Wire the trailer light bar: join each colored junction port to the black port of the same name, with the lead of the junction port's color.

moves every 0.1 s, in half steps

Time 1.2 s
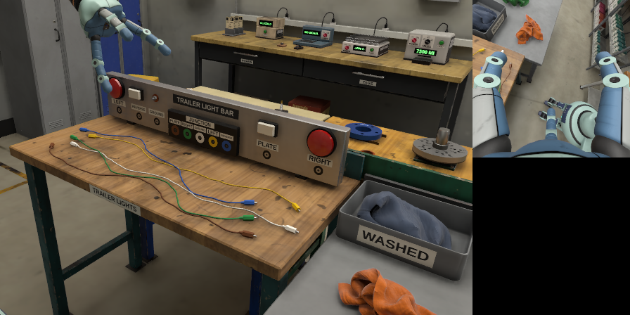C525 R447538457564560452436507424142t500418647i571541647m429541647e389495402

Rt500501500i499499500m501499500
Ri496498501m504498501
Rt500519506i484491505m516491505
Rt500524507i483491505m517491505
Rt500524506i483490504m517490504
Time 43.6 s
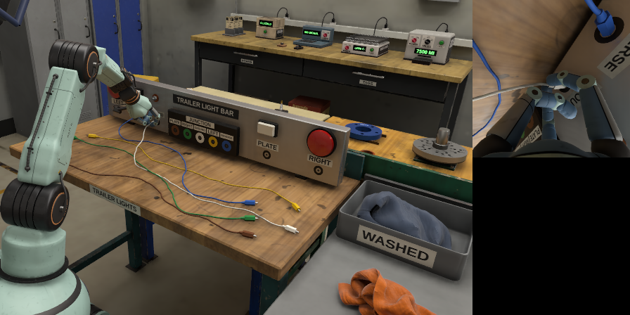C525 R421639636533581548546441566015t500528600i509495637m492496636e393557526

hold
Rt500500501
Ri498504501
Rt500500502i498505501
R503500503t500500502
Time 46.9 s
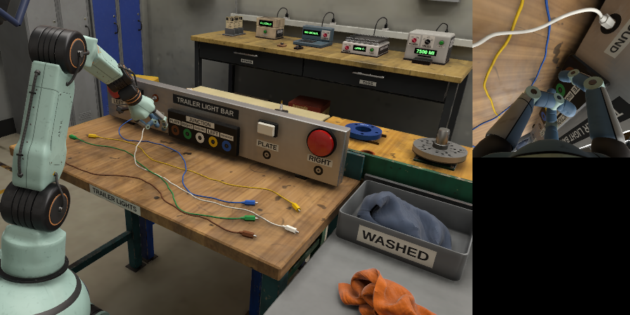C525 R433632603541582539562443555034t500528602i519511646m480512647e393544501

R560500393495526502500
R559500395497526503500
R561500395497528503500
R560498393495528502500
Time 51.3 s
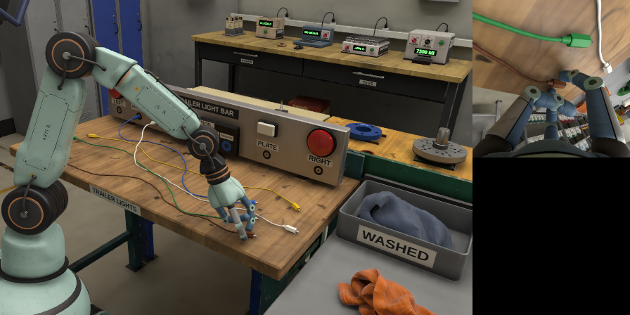C525 R505648472540591485585458469033t500528602i519511646m480512647e407545489

Ri486492493
Ri491494495m507496501
Ri499499501m514492493
Ri489494495m499500500
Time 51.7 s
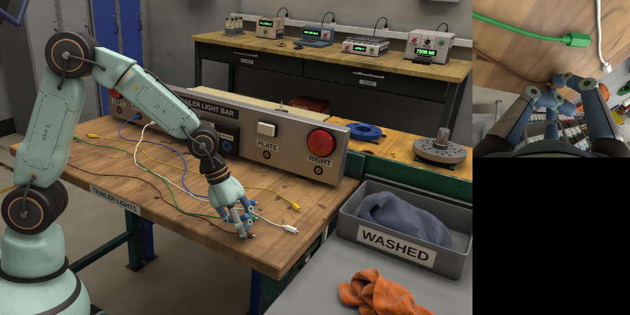C525 R505648472540591485585458469022t500528602i511505644m486509646e407545489

Ri486493491m507495499
Ri486494491m514492492
Ri491497493m516492491
Rt500500499i492501496
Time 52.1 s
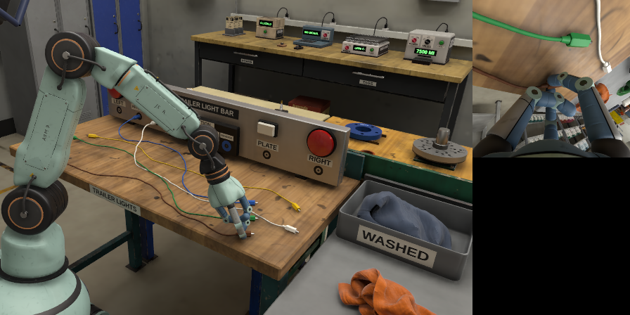C525 R505648472540591485585457469019t500528602i507498640m484508646e407545489

Rt500500498i491504496m512494493
Ri491506497
Rm510494495
R500498500t500500501m510493494
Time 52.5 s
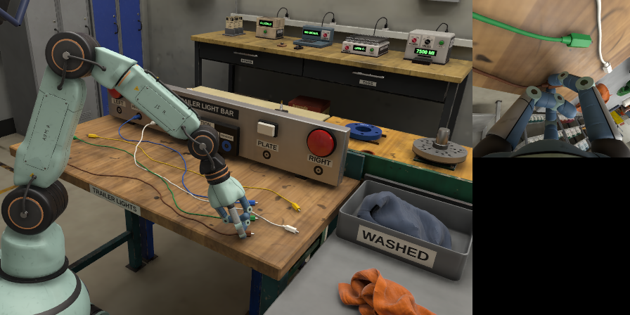C525 R505648472540591485585458469019t500528600i508498640m485507645e407545489

R500484500
R503464501
R508444509500494500500
R519436522500486500500
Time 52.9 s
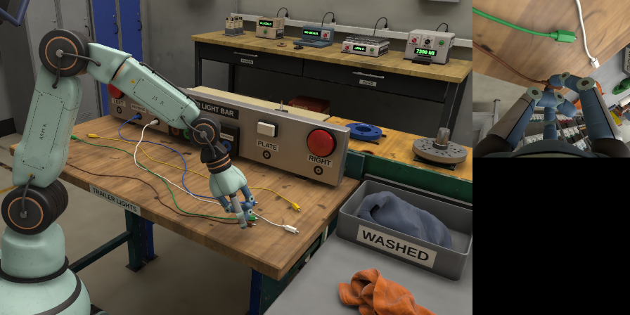C525 R506639474540591486586458471019t500528602i508501641m484504645e404544489

R537450549500470500500
R554468574501454497500
R561482589501446497500
R558488597501442497500
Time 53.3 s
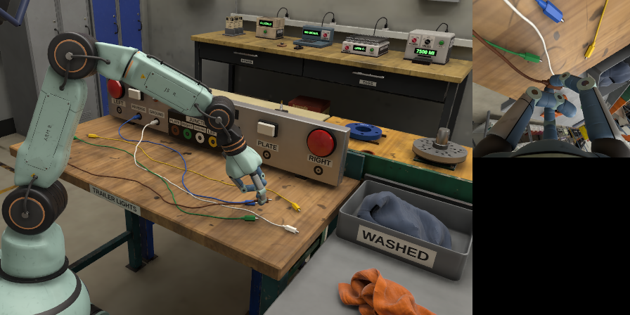C525 R517633491543590501590457502019t500528602i508501641m484504645e408545490

R545492603501442497500
R532492608501444497500
R519492614502448499500
R508492617502450499500
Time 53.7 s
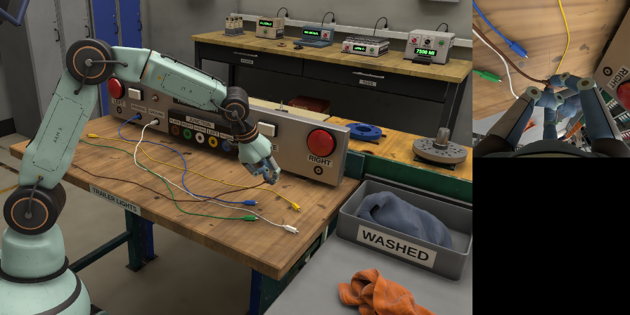C525 R523631515540590518582457537019t500528602i508501641m484504645e416549492

R498494615504452498500
R491492613504454498500
R491494613502456499500
R494494610502460499500
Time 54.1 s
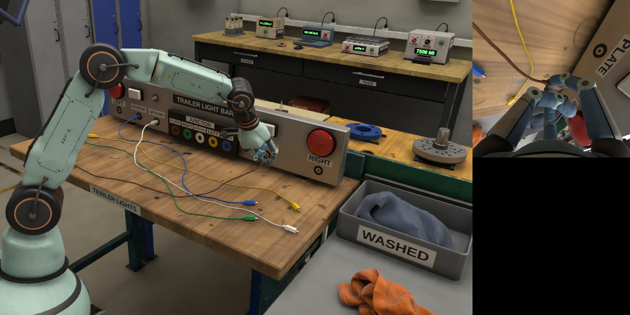C525 R521629540532590530565456562019t500528602i508501641m484504645e420552497

R504496594502466499500
R513498575502472499500
R518500551502480499500
R516500532502488499500
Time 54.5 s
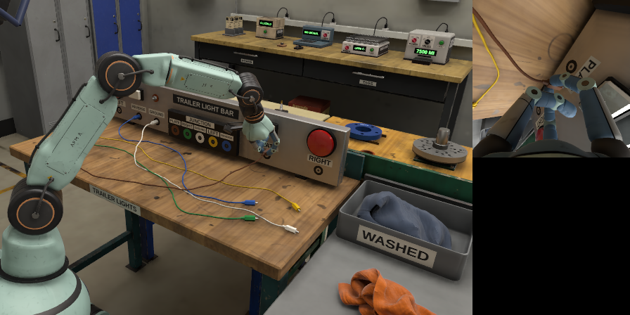C525 R524629555526590536552455573019t500528602i508501641m484504645e427557502

R512498517
R504500505
R500500500502500499500
hold
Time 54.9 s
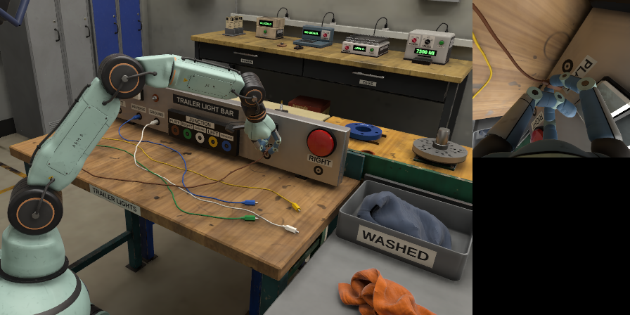C525 R525628556526589537551455573019t500528602i508501641m484504645e429559502

hold
hold
R494514507
R489528516500498500500
R486538523500496500500
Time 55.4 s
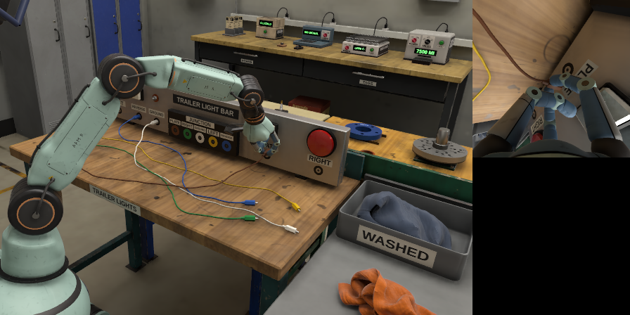C525 R524631558526589537551455573019t500528602i508501641m484504645e428559503

R485542526500496500500
R487534519
R492520512500498500500
R497510508
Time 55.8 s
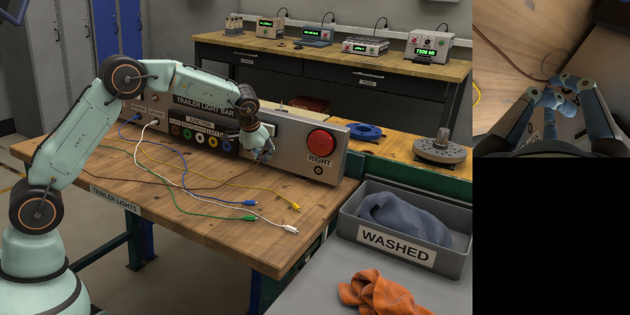C525 R521638562525589538549455574019t500528602i508502641m484504645e429560505

R502504505
R504500505
R504500505
R504500505
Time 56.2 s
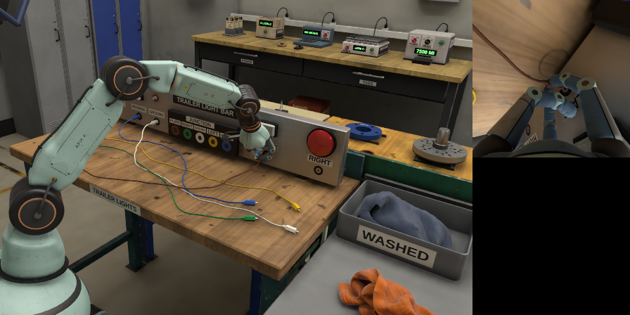C525 R522639563525589538549455574019t500528602i508502641m484504645e430561506

R505500507
R505498507502500499500
R504498505505500496500
R504496505507500495500
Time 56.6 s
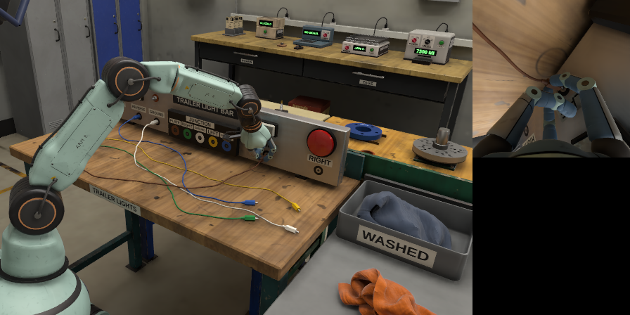C525 R522639564526588539548453574019t500528602i508501641m484502644e430561506

R502494505505500496500
R505494507503500497500
R505494507504500498500
R504496505504500498500
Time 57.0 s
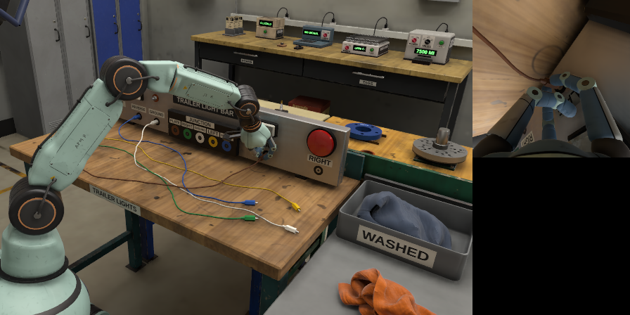C525 R523638566528586542547450572019t500528602i509501641m485499643e429561505

hold
hold
hold
hold
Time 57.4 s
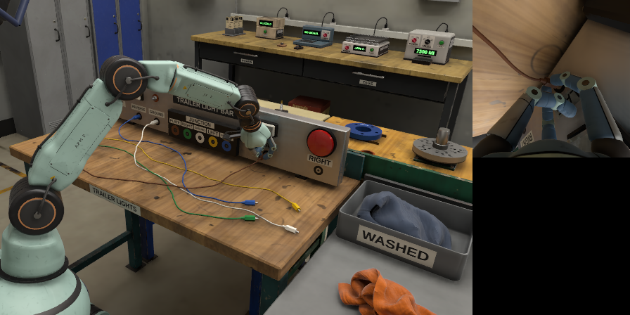C525 R523637566528586543547449572019t500528602i509501641m486498642e429561505

R493500488495500502500
R486494473492500506500
R493474464492500506500
R505454463495500504500
